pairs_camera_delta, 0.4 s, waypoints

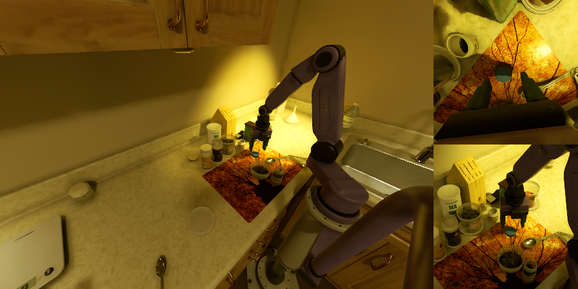R 221 18 783, 0 81 59, 100 -6 8, 63. Camera 532, 0 -81 -59

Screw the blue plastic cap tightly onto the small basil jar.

position x=-2 y=+5 z=+4 rotation rx=+0.0 ry=+0.1 rz=+0.0 grip=-4
